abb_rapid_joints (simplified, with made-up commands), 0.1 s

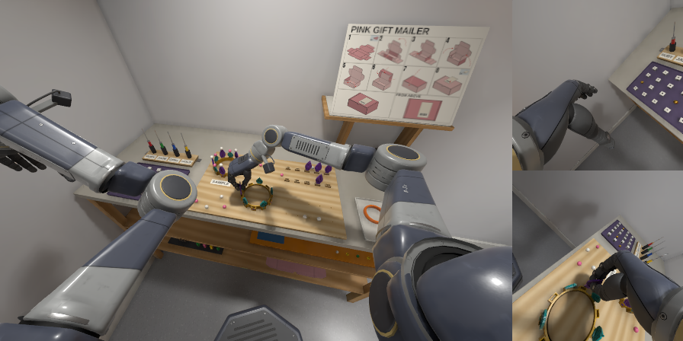R joints 34 83 -92 75 112 -58 -46, 532 -56 92, -3 4 -100, 19 98 4, 0, tips 15 39 124, 24 52 126, 7 53 125, -10 42 56, -22 42 51. L joints -17 82 51 87 -70 -92 -10, 536 405 279, 0 0 -100, -64 -77 0, 96, tips 15 12 123, 21 -106 124, 4 -106 125, -13 -107 122, -28 -104 102. Torso joints 580. Base. Camera 115 -18 593, 68 -16 -71, -23 -97 0
T_ROB_R: MoveAbsJ [34.1,82.8,-91.9,75.5,111.8,-57.6,-46.0], v10, fine, tool0;
T_ROB_R: g_MoveTo 0.0;
T_ROB_R: Set_thumb [15.3,38.8,124.0];
T_ROB_R: Set_index [23.7,52.3,125.6];
T_ROB_R: Set_middle [7.1,53.4,125.0];
T_ROB_R: Set_ring [-9.9,42.1,56.1];
T_ROB_R: Set_little [-21.6,41.6,50.5];
T_ROB_L: MoveAbsJ [-16.8,82.5,50.7,86.7,-70.1,-91.8,-10.3], v10, fine, tool0;
T_ROB_L: g_MoveTo 96.0;
T_ROB_L: Set_thumb [15.1,12.0,123.1];
T_ROB_L: Set_index [21.1,-105.7,124.2];
T_ROB_L: Set_middle [4.0,-106.2,125.3];
T_ROB_L: Set_ring [-12.5,-106.9,121.5];
T_ROB_L: Set_little [-28.1,-104.4,102.2];
Set_torso [580.1];
Set_base [0.0,0.0,0.0];

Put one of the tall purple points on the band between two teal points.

T_ROB_R: MoveAbsJ [33.8,81.8,-92.0,75.2,111.3,-57.3,-46.6], v60, fine, tool0;
T_ROB_R: Set_thumb [17.2,54.6,118.2];
T_ROB_R: Set_index [21.8,44.1,122.5];
T_ROB_R: Set_middle [6.0,45.7,121.2];
T_ROB_R: Set_ring [-10.4,41.6,56.7];
T_ROB_R: Set_little [-21.2,41.6,50.4];
T_ROB_L: MoveAbsJ [-16.8,82.3,50.8,86.8,-70.0,-91.7,-10.3], v10, fine, tool0;
Set_torso [581.1];
